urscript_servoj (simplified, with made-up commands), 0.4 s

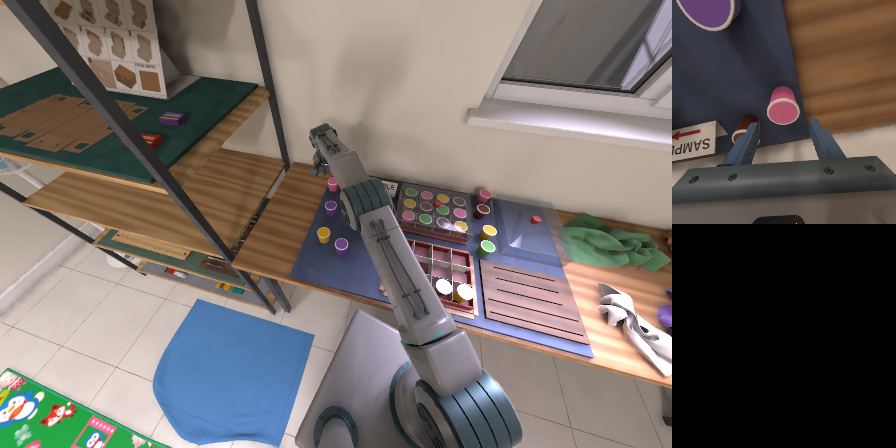R joints -51 71 -8 33 -6 63 48, 609 542 97, 31 2 -95, -6 100 0, 62. Torso joints 502. Base. Camera -12 186 724, 52 29 -81, 48 -88 0
servoj([-0.8827, 1.2438, -0.1433, 0.5817, -0.1022, 1.0949, 0.8296])
rq_move(112)
set_torso([0.502])
set_base([0.000, 0.000, 0.0000])

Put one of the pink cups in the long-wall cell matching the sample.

servoj([-0.8836, 1.2503, -0.1435, 0.5783, -0.1022, 1.0913, 0.8316])
set_base([0.000, 0.000, -0.0001])
